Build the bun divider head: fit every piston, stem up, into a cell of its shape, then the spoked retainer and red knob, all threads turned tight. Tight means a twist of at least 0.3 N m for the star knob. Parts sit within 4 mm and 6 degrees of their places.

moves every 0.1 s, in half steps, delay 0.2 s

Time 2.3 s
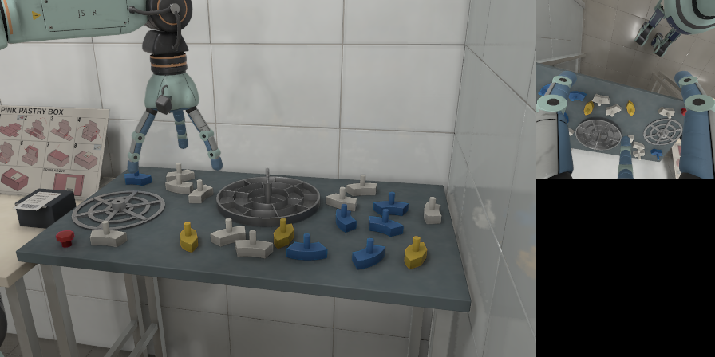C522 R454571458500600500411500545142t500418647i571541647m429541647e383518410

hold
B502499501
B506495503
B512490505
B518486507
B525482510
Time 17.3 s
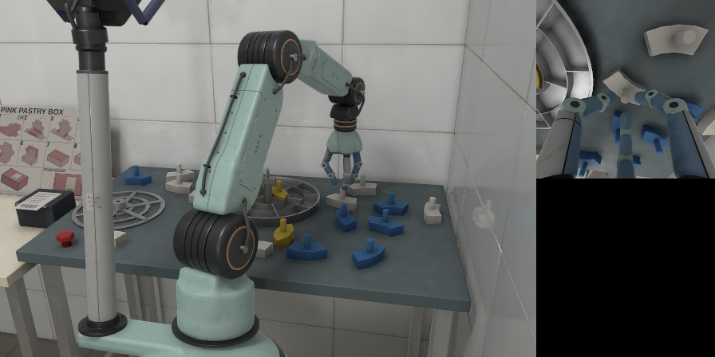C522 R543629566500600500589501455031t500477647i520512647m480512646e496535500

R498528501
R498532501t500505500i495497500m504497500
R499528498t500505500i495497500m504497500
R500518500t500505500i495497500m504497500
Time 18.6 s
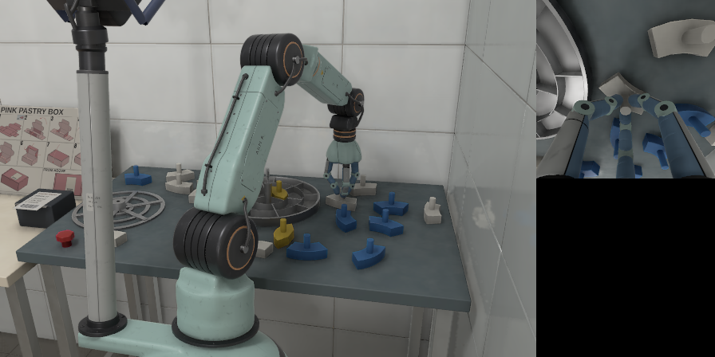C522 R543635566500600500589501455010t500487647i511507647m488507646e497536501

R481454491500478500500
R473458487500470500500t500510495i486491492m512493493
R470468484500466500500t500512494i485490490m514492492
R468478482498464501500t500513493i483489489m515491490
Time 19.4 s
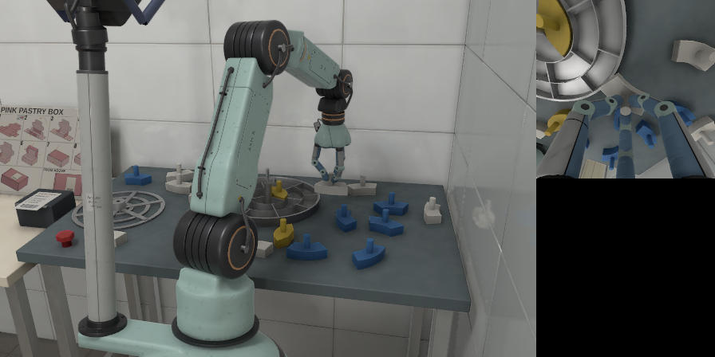C522 R532622561500600500600500492009t500488646i510507647m489507646e488528491

R461494482501464502500
R461496482498464501500
R461500480498464501500
R461500480500464500500
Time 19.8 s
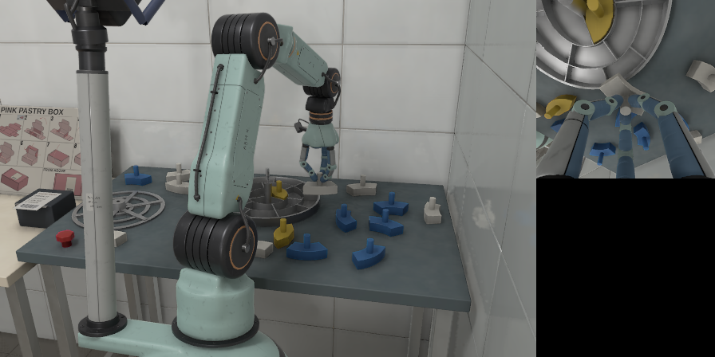C522 R524621556500600501598500519009t500488646i510507647m489507646e484525486

R461500480500464500500
R461502482500464500500
R463506482498466501500
R463512482499470502500
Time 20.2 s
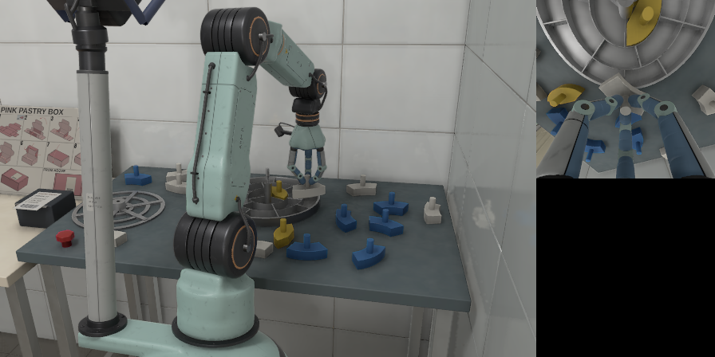C522 R515621552500600501589500545009t500488646i510507647m489507646e480523481

R466518483501476502500
R478520488500486500500
R488520493
R495516497
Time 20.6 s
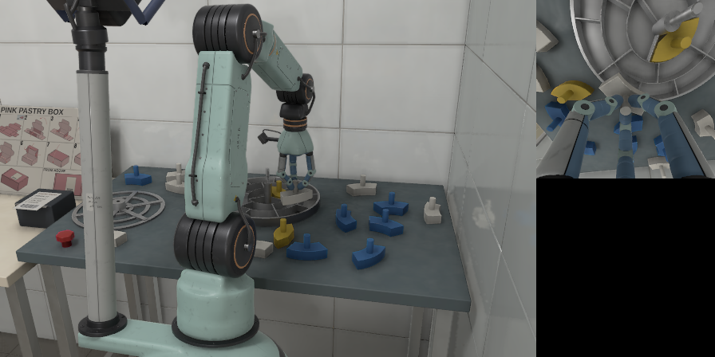C522 R508624548500600500578500562009t500488646i510507647m489507646e478521478

R498510501
R500504500
hold
hold
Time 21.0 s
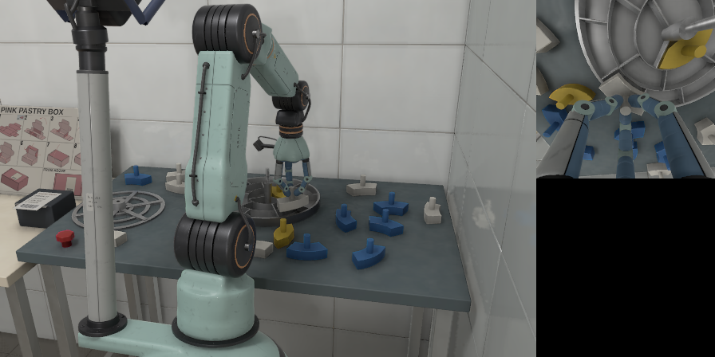C522 R507627548500600500578500563009t500488646i510507647m489507646e478522479

hold
R500504500503498503500
R500508500
R499512498
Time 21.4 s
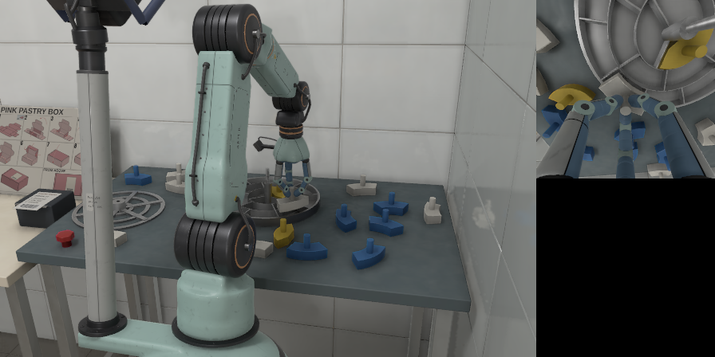C522 R507628548499600501577500564009t500488646i510507647m489507646e478522478

R499516498501500502500
R500520500
R500520500
R500518500i484488489
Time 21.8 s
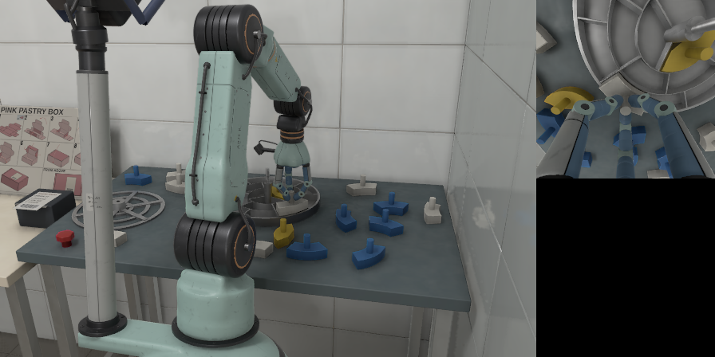C522 R507631547497600501577501564009t500488646i510507647m489507646e479522480

R500514500
hold
R500502500
hold
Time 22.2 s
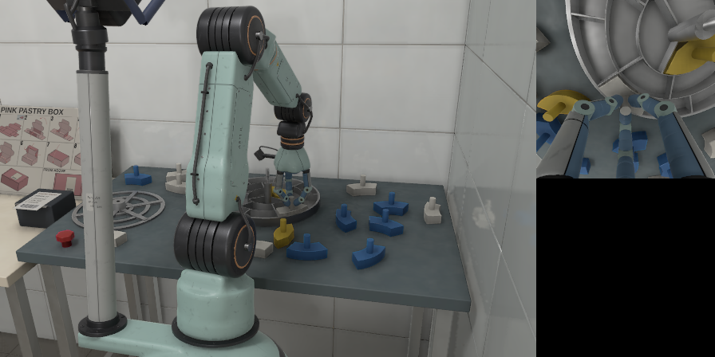C522 R507634548497600502577501564009t500488646i511506647m489506646e479523481

hold
R500502500t500507497i491494495m508496496
Rt500501500i499500500m501500500
Rt500498500i502501500m498501500
R500496500t500496500i503502500m497502500
R501486498t500490499i509505499m492505499
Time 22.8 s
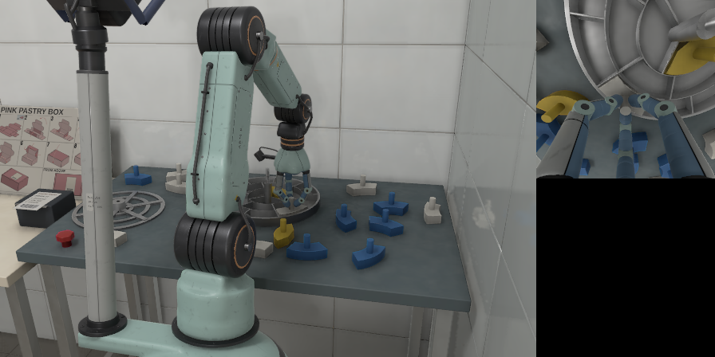C522 R507634548497600502577501564011t500487647i512507647m488507647e479523482

R505472494m492505500
R513456482500498500500t500494500i506503500m495503501
R527444465500496500500m498501501
R544450443499496498500
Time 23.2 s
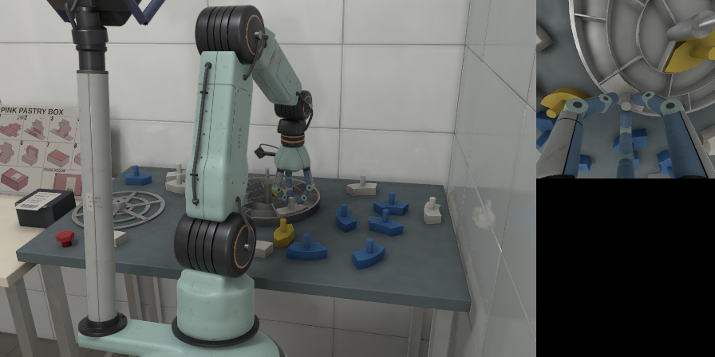C522 R508630546497600502577501564029t500477646i519512647m481512646e478521478

R555468430499494498500
R561486422498494499500
R563496417498494499500
R565500414498494499500
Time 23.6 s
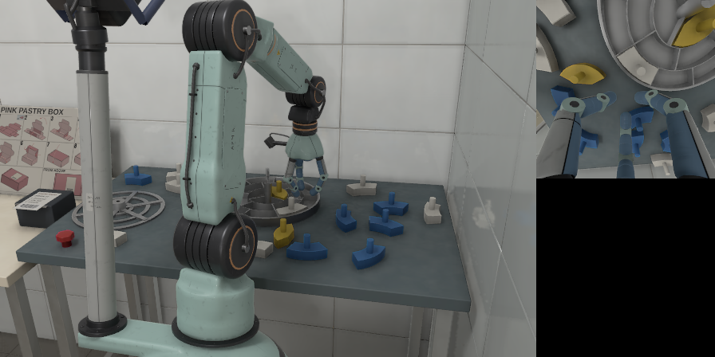C522 R517621534498600502574500567031t500476647i520512647m480512647e474519469

R561502417498494499500
R563504417498492499500
R565504416498492499500
R563508417498494499500
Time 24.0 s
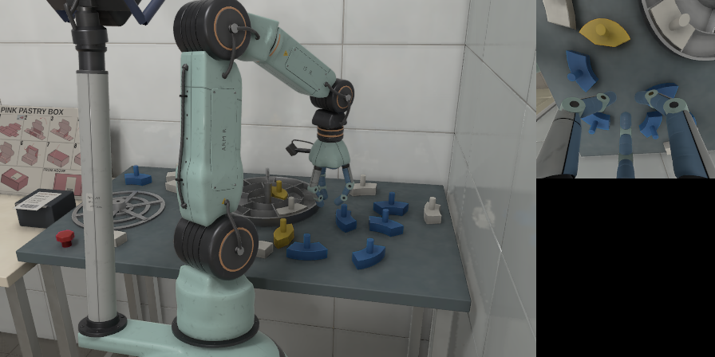C522 R531621516498600501571500570031t500476647i520512647m480512647e472519468

R560512420498494499500
R553520430
R543528446498496499500
R526528467
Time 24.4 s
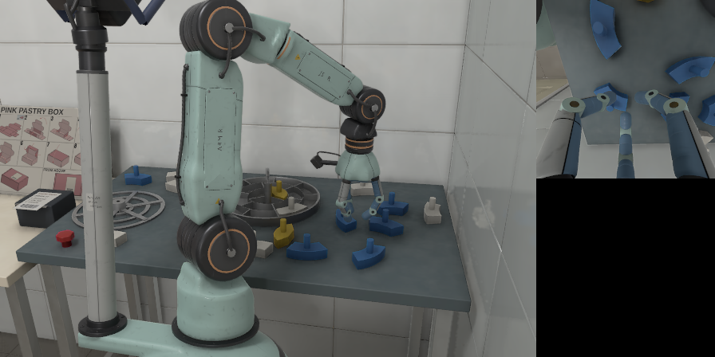C522 R544623499498600501568500574031t500476647i520512647m480512647e476519470

R512522484
R503514495
R500508500499500498500
R500504500
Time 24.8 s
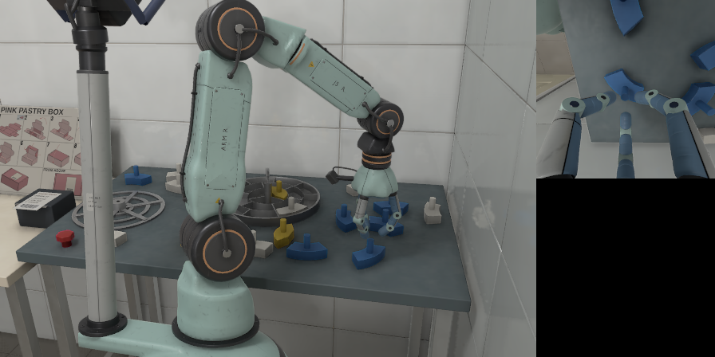C522 R549628493499600500567501575031t500476647i520512647m480512647e480520471

hold
hold
hold
R500516500t500505500i495497500m505497500
R498530501
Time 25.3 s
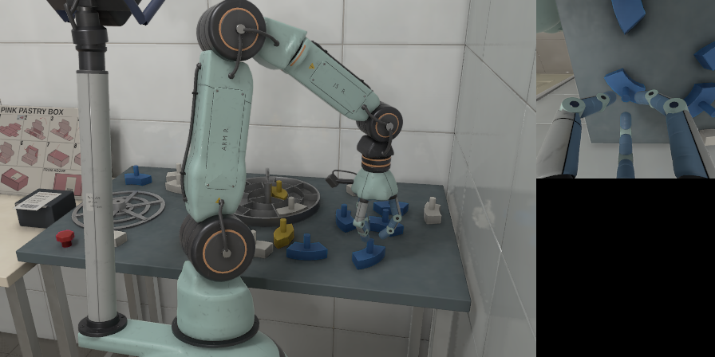C522 R549629493500600500567500575031t500476647i520512647m480512647e480520471

R500534500t500505500i495497500m505497500
R500530500501500498500t500505500i495497500m505497500
R500518500t500505500i495497500m505497500
R500506500500500500500t500505500i495497500m505497500
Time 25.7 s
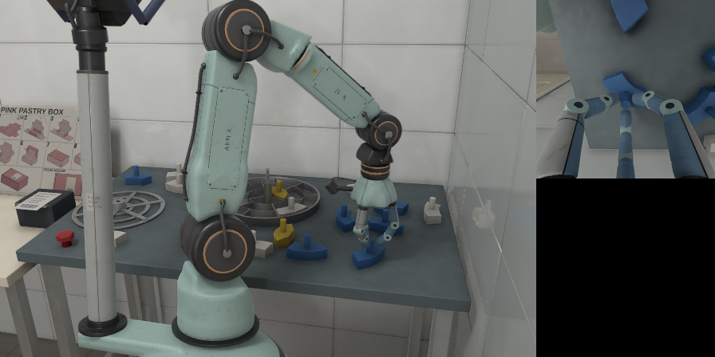C522 R549634493500600500567500575020t500482647i515509647m484509647e483521473

Rt500505500i495497499m505497499
Rt500501500i497498499m502498499
Rt500505497i491495495m508495495
Rt500510494i485491491m514492491
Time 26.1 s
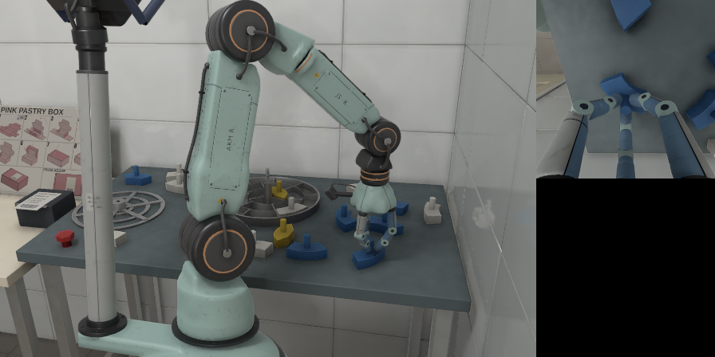C522 R549636493500600500567500575012t500486647i512507648m488507647e483521473

R498498501t500511494i485491491m515492491
R499486502t500509496i488493493m511494494
R494472508
R483456526
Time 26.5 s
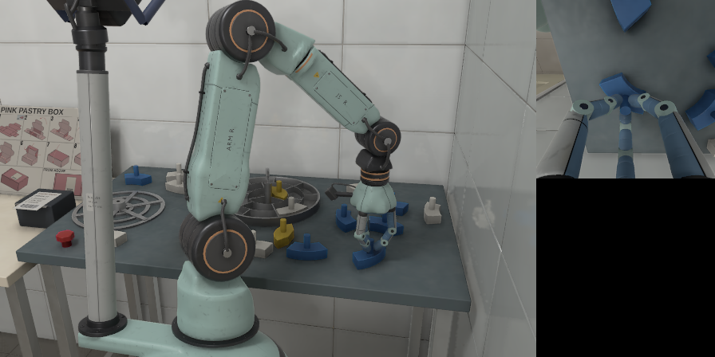C522 R549636493500600500567500575010t500487646i511507647m489506646e483521473

R468446549t500509495i488492492m512493493
R456448569500498500500t500511494i486491491m514492492
R448460580t500512494i485491490m515492491
R444470585t500513494i484490490
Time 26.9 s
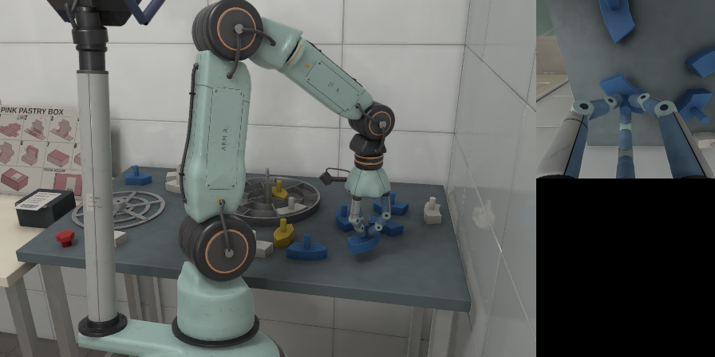C522 R544626500500600500567500575010t500486646i511506647m489506646e475519470

R442476588
R440478588501498502500m516491490
R440478588
R441478590502498501500
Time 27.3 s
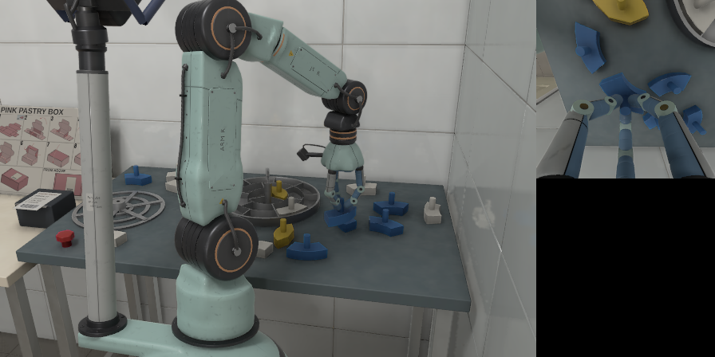C522 R532619518501600500566500575009t500487646i511506647m489506646e473519468

R441480590
R439482591
R440488588501498502500
R442506588
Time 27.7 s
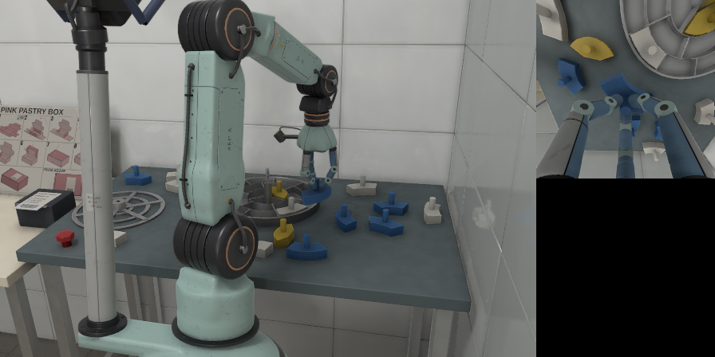C522 R519614538500600500565500576009t500487646i511506647m489506646e475520471

R448528580
R460550562502498501500
R477560536
R490552515
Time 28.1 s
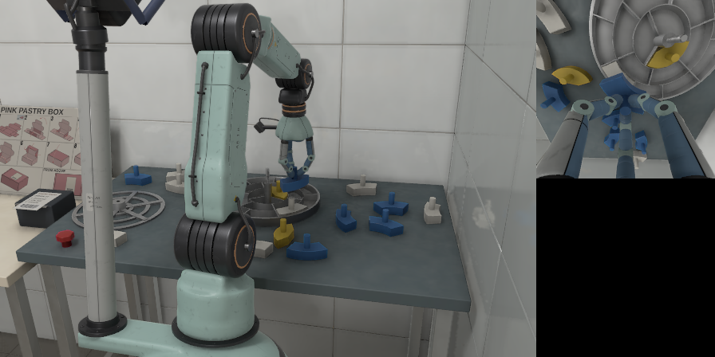C522 R507617555500600499564500577009t500487646i511506647m489506646e479523481

R497534503
R500520500t500511494i487491492m513493492
R500510500t500509495i489493493m511494494
R500504500
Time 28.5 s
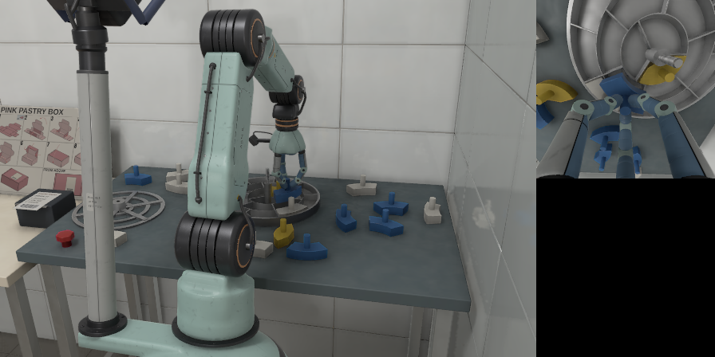C522 R505627558500600500564500577009t500487646i511506647m489506646e480524486

hold
hold
R500504500501500502500
R498508501502500501500
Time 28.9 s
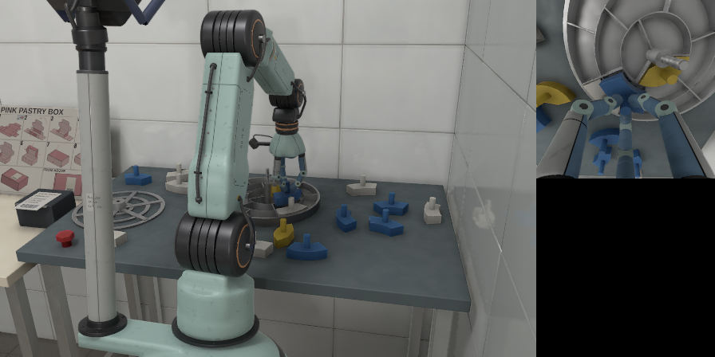C522 R505628558500600501564500577010t500487646i511507647m489506646e480524486

R498512499
R499514498
R500518500
R501522502t500510495i487491492m512493493
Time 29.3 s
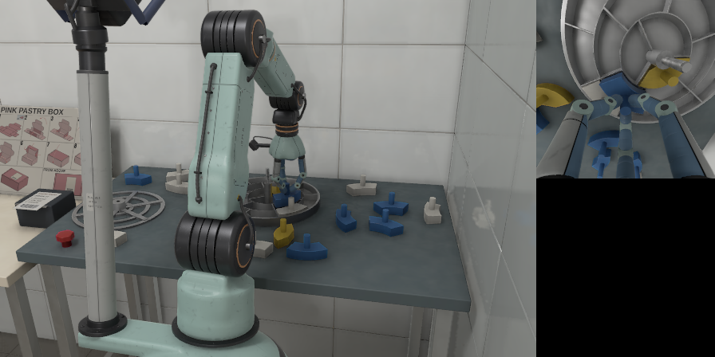C522 R504630558499600502564499577010t500487646i511507647m489506646e480525486

R500520500t500511494i486490491m514492492
R499514498t500513494i484490490m515491491
R500506500
R500502500
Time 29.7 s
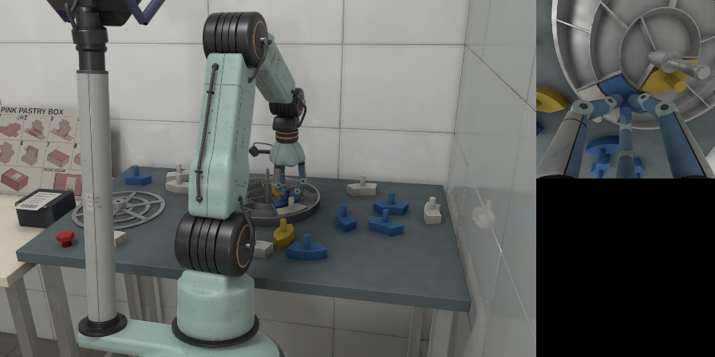C522 R504634558499600501564500577009t500487646i511506646m490506646e481526488

Rt500513493
hold
Rt500510495i488492493m511493493
R500500500t500503499i496497498m504498498
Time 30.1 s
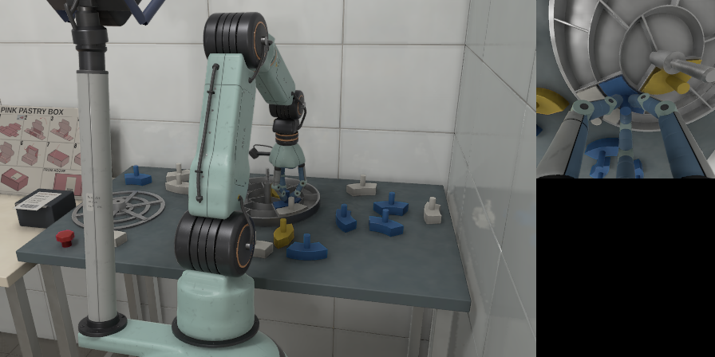C522 R504635558499600502564499577009t500487646i511507647m489506646e481526488

R500502500t500499500i501500500m499500500
R500500500t500497500i503502500m497501500
R500498500t500495500i504502500m496502500
R502488499t500490500i509505500m491505500
R504476499t500493500i507504500m493504500
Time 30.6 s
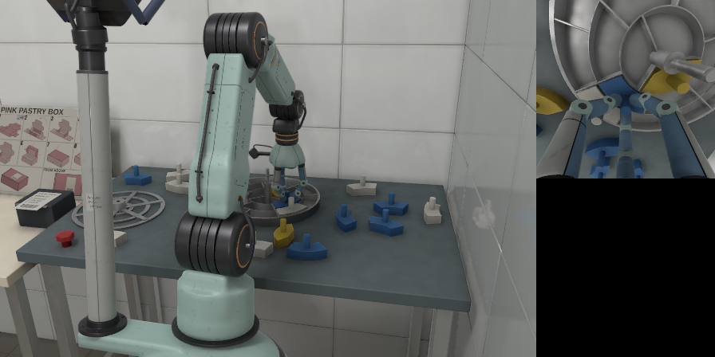C522 R504634558499600502564499577016t500483646i514508647m487508646e481526488

R516458491
R530448483i501501500
R554452470498502501500
R572466460
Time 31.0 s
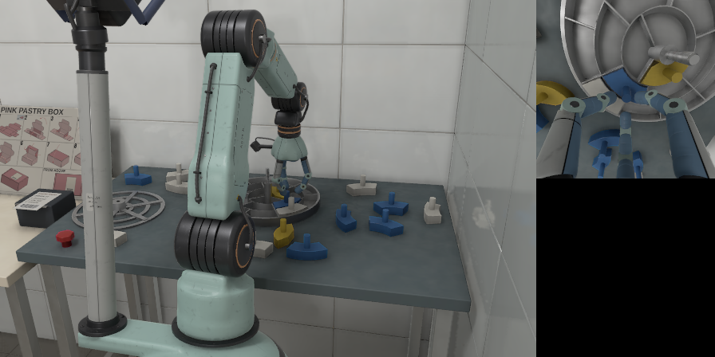C522 R508626556499600502564499577031t500477646i520512647m480511647e480524484

R581482456500502500500
R583494455499504498500
R582504453
R581512456498504499500
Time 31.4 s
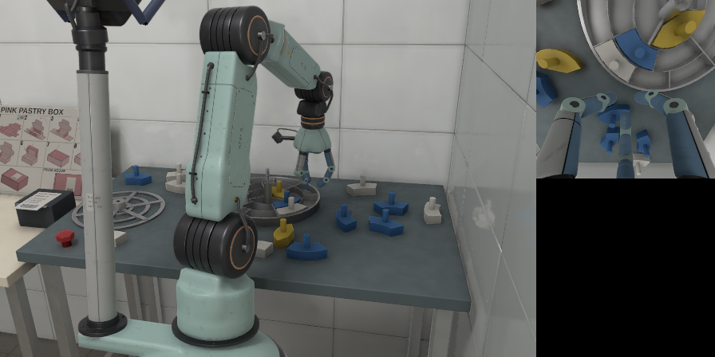C522 R524621547499600502565500576031t500477646i520512647m480512647e482523481

R565520464
R548524473
R528524483
R512520492
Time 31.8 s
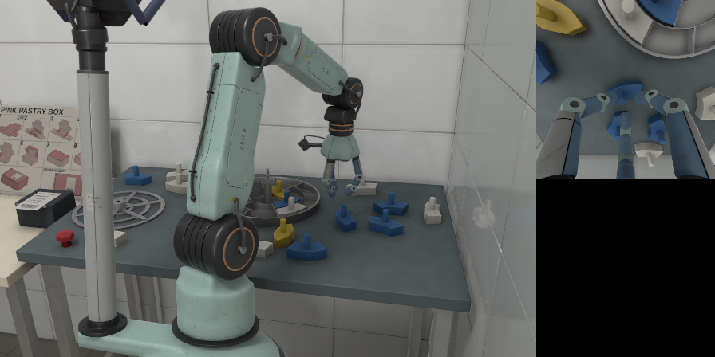C522 R539625539499600501567500575031t500477646i520512647m480512647e486524483

R503514497
R500508500
hold
hold
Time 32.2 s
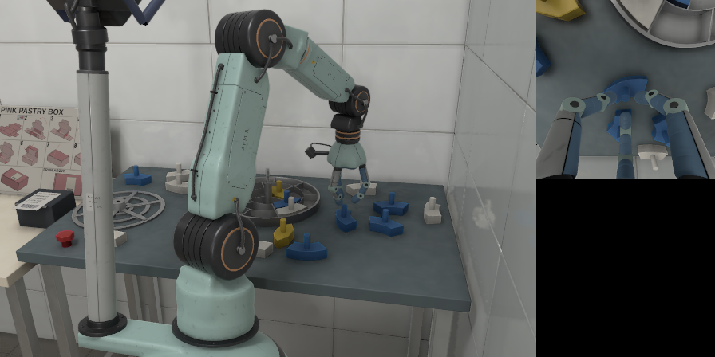C522 R541628538499600501567500575031t500477646i520512647m480512647e488525484

hold
R500516500t500505500i495497500m504498500
R500532500499500498500
R500536500t500505500i495497500m504498500
R500530500t500505500i495497500m504497500
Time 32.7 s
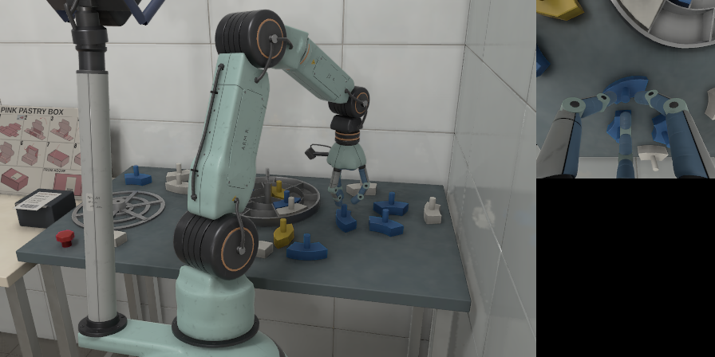C522 R540631538499600500567500575026t500479647i518511647m481511647e489525485

R500518500t500505500i495497500m504497500
Rt500505500i495497500m504497500
Rt500505500i495497500m505498500
Rt500499500i499499499m505498500
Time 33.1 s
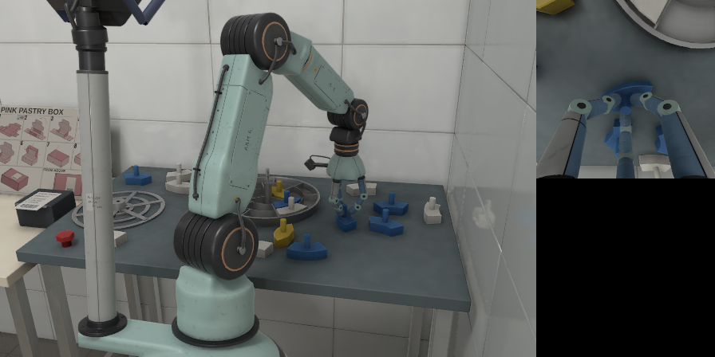C522 R541636538500600500567500575014t500485647i513508647m486508647e490526486

Rt500503498i495496497m504498498
Rt500508496i489493493m509495494
R500498500t500511495i486492492m511494493
R500488500
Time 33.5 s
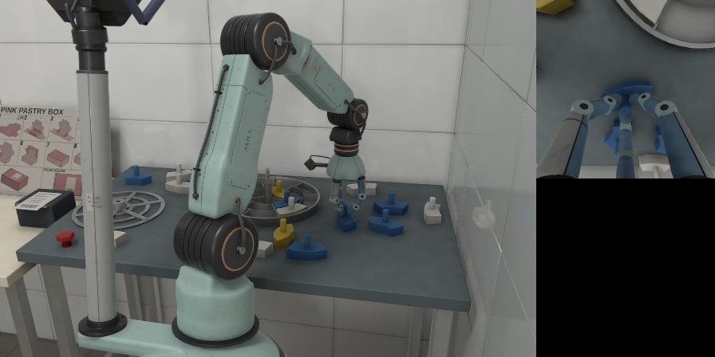C522 R541636538500600500567500575011t500486647i512507647m488506647e490526486

R498472501
R489446505
R478424511
R459416518500498500500t500511495i486491492m512493493
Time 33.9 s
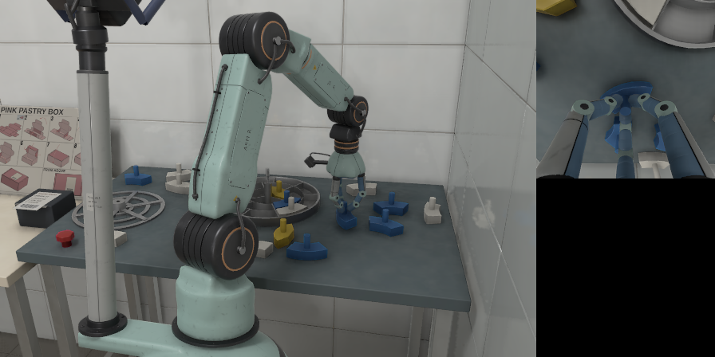C522 R540632538500600500567500575010t500487646i511507647m489506646e488525484

R441424526t500512494i484490491m514492492
R425442535501496502500t500513493i483489489m515491490
R414458542
R407472544498496501500
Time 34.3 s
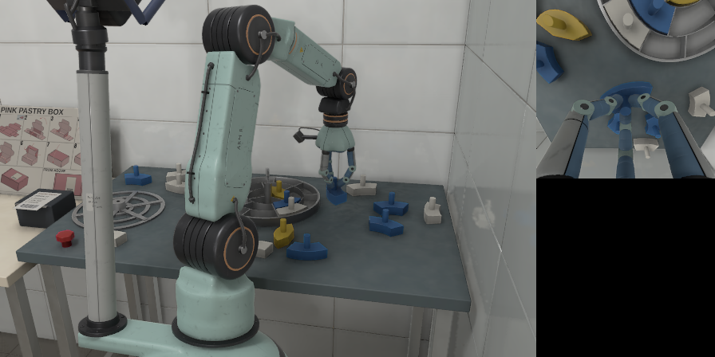C522 R530615543500600501566499575009t500487646i511507647m489506646e480522478

R403478545
R405482545501496502500
R405484545
R402484543501496502500
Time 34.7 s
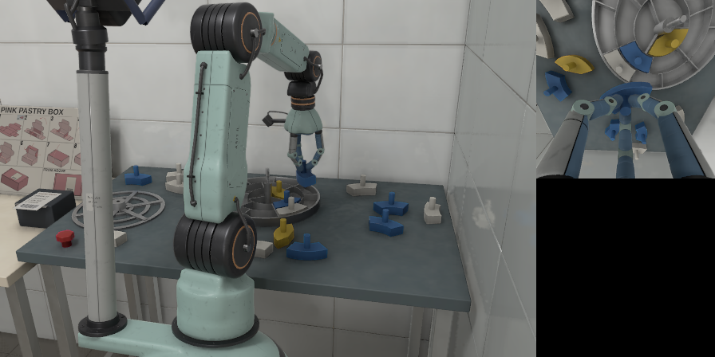C522 R510609552501600500564500577009t500487646i510507647m489506646e477521476

R403486545501496502500
R405498545501496502500
R408516543501496502500
R421546536501496502500
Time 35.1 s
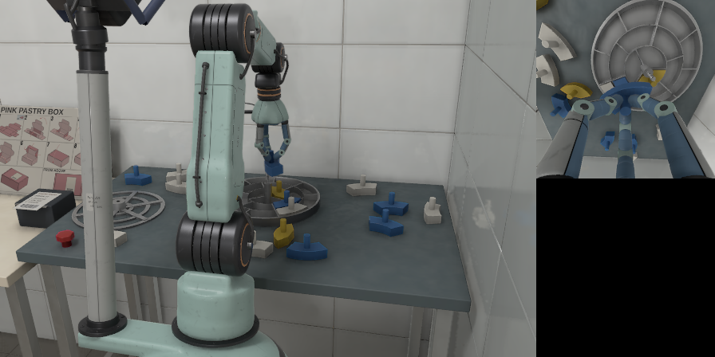C522 R489606561500600500561500579009t500487646i510507647m489506646e476522480

R441570528
R463580517
R481574508
R494552502
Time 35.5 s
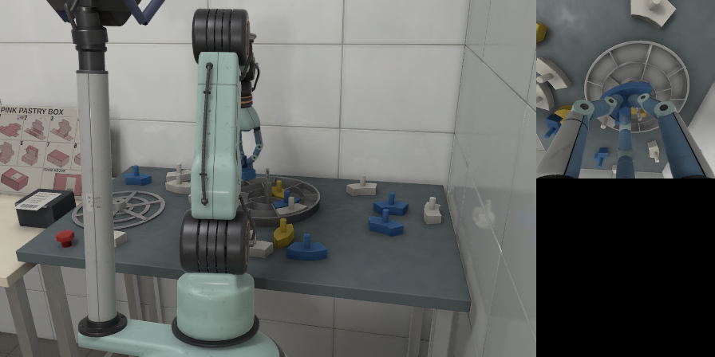C522 R473617568500600500560500580009t500487646i510507647m489506646e474525488

R499534498
R500518500
R500510500t500509496i488491493m510494495
R500504500
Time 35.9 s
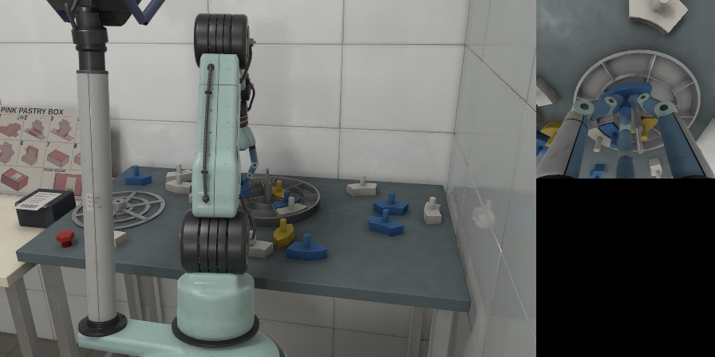C522 R472627569500600500560500580009t500487646i510507647m489506646e474526492

hold
R500500500m510494494
hold
hold
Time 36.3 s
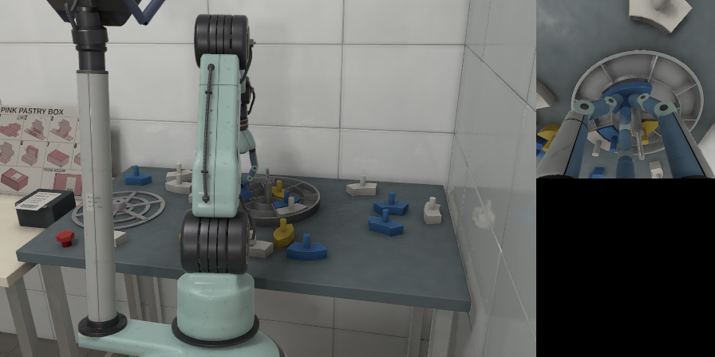C522 R472628569500600500560500580010t500487647i511507647m489506646e474527492

R502504499501496502500
R502508499
R502510499501498502500
R500512500
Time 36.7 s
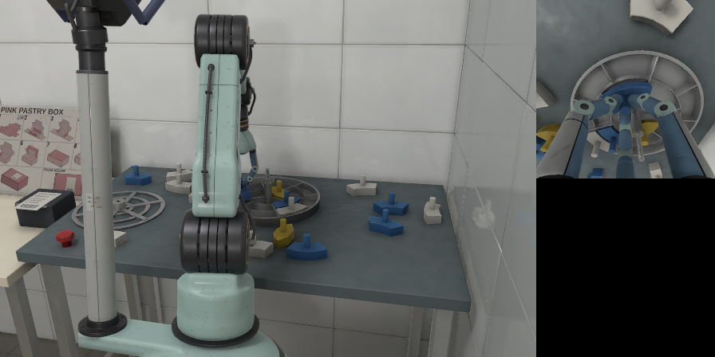C522 R472629569499600500558501581010t500487647i511507647m489506646e474527492

R500518500t500511494i487490491m512493493
R499520498t500512494i485489490m513492492
R500518500t500514493i484488489m515491491
R500514500
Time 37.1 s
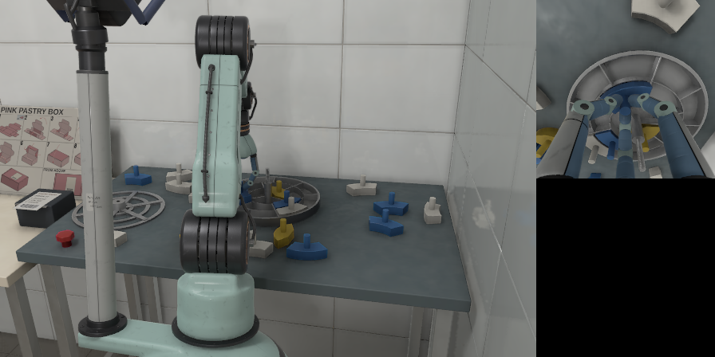C522 R472632569498600500558501581009t500487646i511506647m489506646e474527493

R500508500
hold
hold
R500502500t500510495i488491492m511494493
